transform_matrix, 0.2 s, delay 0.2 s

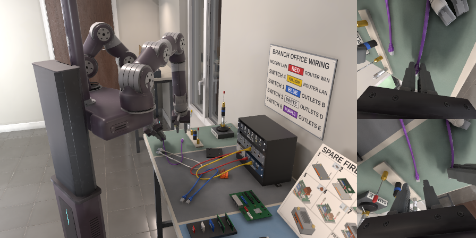R 466 -10 92, 27 24 -93, -66 75 0, 32. L 409 86 35, 59 -8 -81, -60 63 -50, 12. Base. Camera -544 -1020 735, 65 66 -38, 71 -70 -2
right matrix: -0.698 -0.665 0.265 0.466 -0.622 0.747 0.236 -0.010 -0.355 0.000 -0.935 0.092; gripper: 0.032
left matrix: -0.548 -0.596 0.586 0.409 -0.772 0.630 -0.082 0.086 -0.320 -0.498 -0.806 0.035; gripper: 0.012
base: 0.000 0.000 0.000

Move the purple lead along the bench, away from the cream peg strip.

right matrix: -0.713 -0.646 0.274 0.482 -0.603 0.764 0.231 0.007 -0.358 -0.001 -0.934 0.045
left matrix: -0.549 -0.596 0.585 0.410 -0.773 0.630 -0.083 0.086 -0.319 -0.498 -0.806 0.035; gripper: 0.000
